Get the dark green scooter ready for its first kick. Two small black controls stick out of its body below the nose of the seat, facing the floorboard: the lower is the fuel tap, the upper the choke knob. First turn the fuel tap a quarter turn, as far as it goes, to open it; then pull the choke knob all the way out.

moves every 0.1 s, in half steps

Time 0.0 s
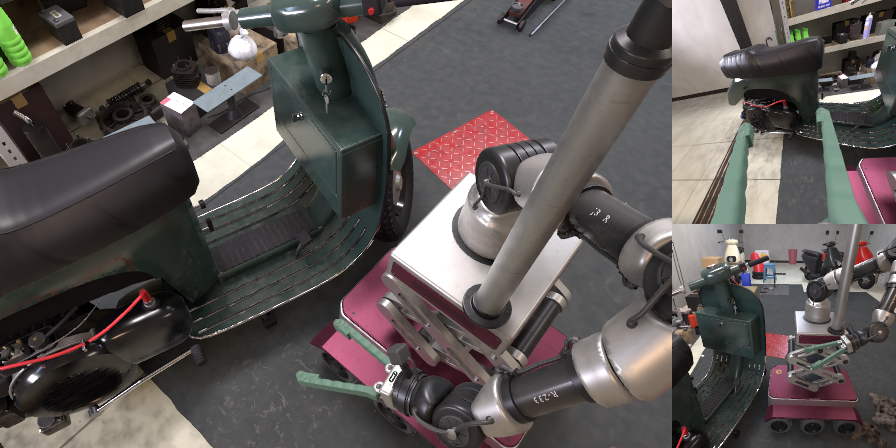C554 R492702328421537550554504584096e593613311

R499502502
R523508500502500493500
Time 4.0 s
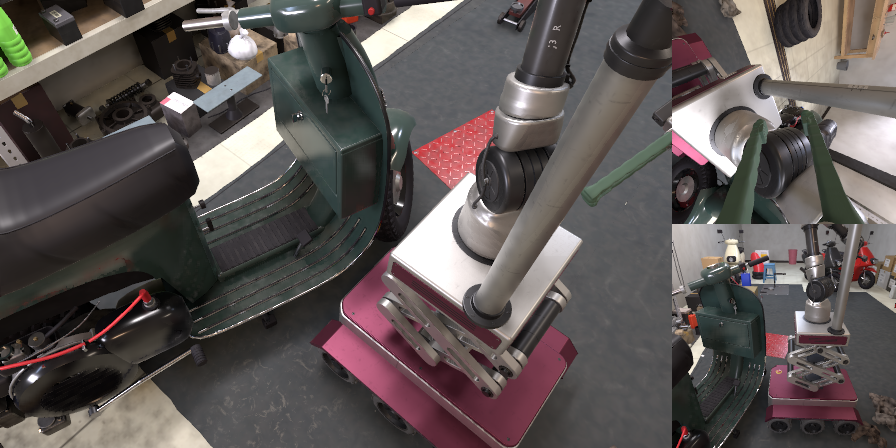C554 R598652372429563471448424461049e578571432

R439458498440578477500
R436460501438580479500
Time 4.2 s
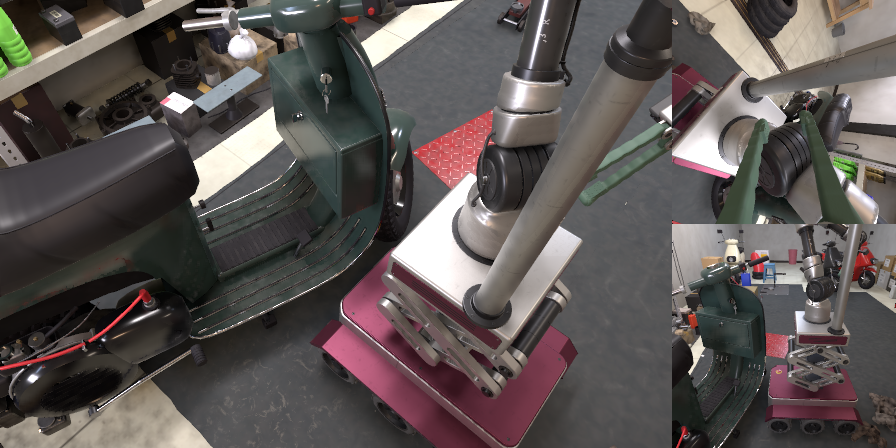C554 R592648372427565478434425496048e578576442

R433466506439582481500
R430470511440582485500e577534546
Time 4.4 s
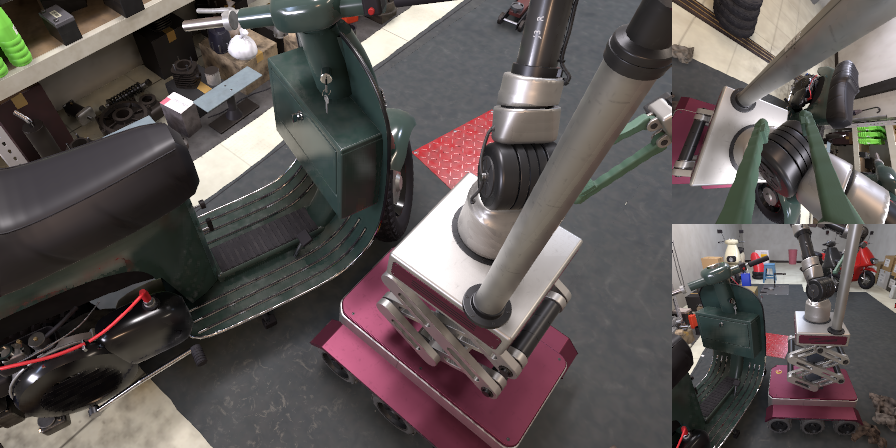C554 R585645373427567486432434532048e582581451

R426474518439582489500
R422480525438582494497
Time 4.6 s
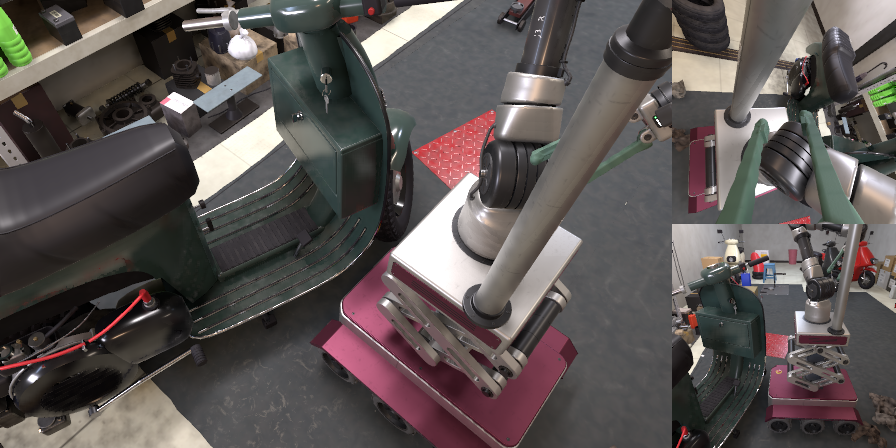C554 R579642375427568492440444557048e588587459

R420486528439584498500
R418490535440584502500
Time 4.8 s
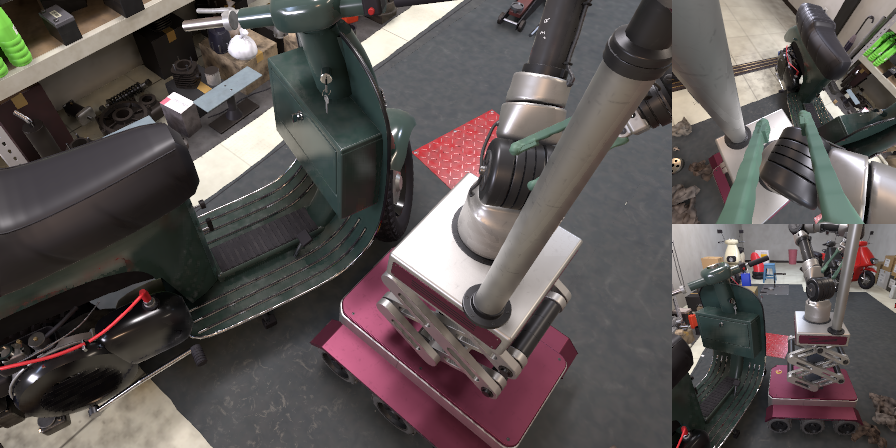C554 R569641378428570501468466589045e597593463

R417492539443584505500
R415498546446586508500
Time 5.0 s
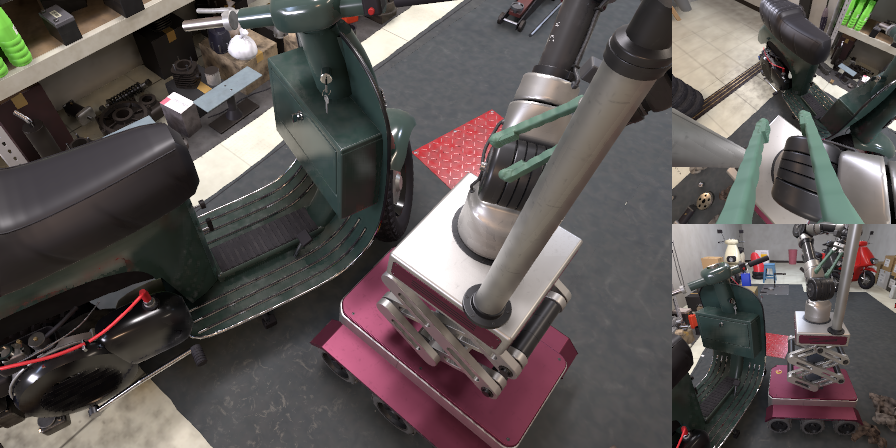C554 R560640383429570509498486599045e606597465

R414504548447588510500
R409510554449590510500
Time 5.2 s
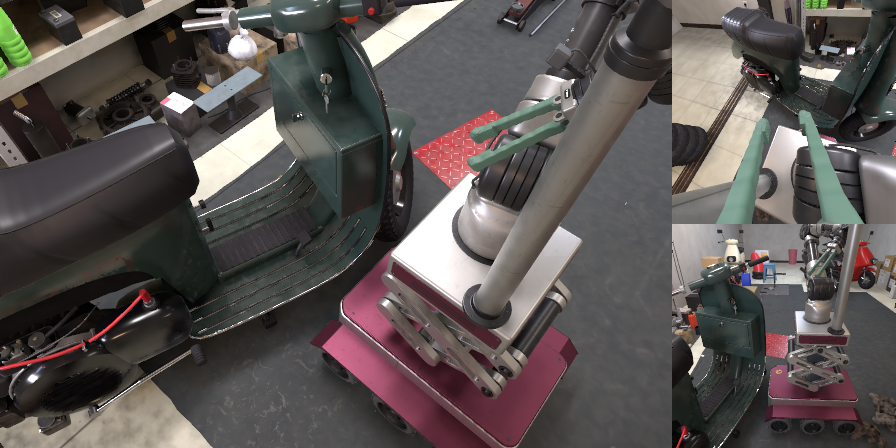C554 R552641388432571518531506595045e617599461

R402516558453592509500
R392528560456592506500
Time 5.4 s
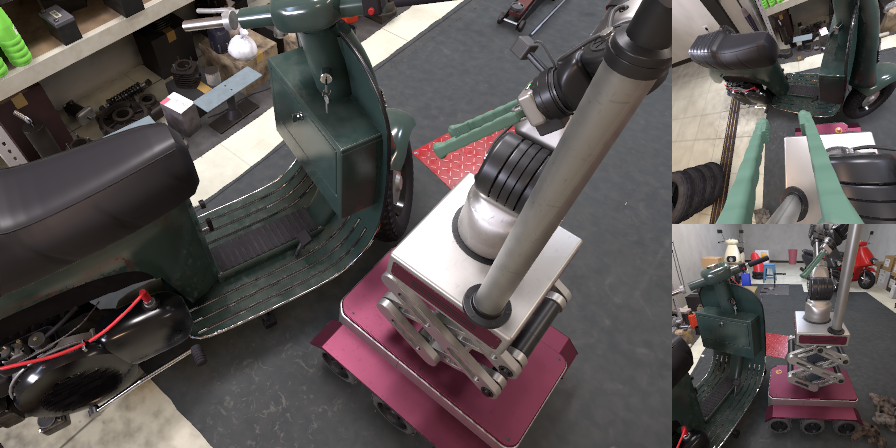C554 R544642393437573525554518582045e626596451

R385540564460594505500
R383554573466592503500
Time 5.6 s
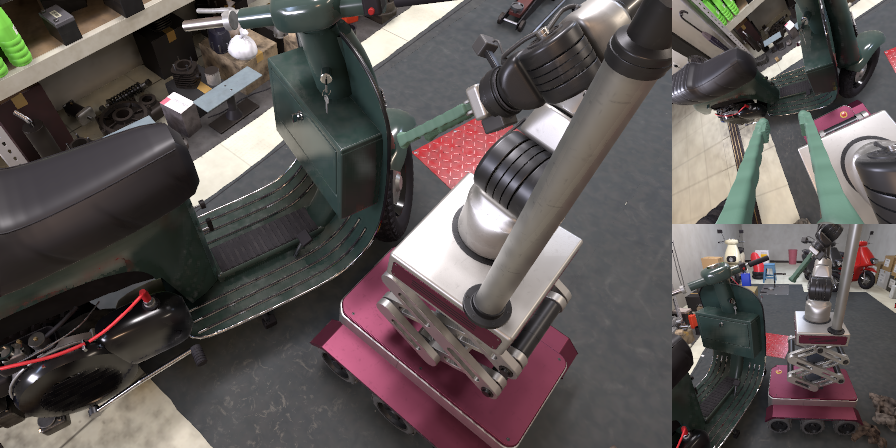C554 R533646400447578533578529555045e627587436

R386564578473584501500e424408363
R394570584480578501500e388420383
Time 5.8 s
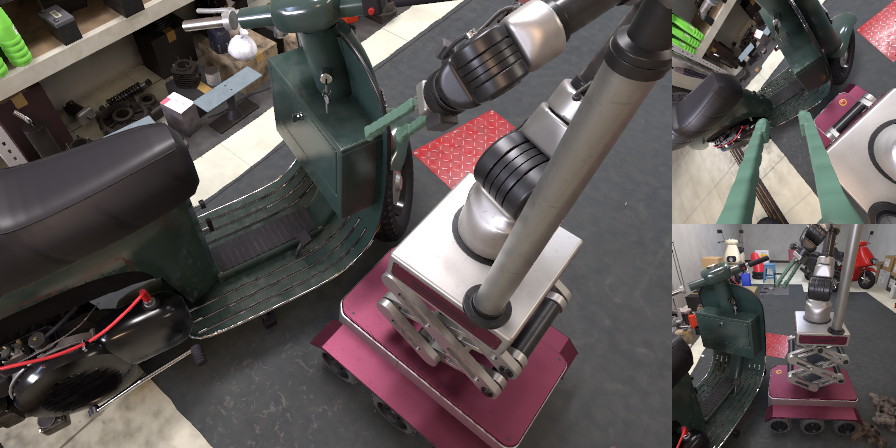C554 R518654410463583541593533517045e617576420

R402574591488572503500e367436405
R409576591495566503500e354454419
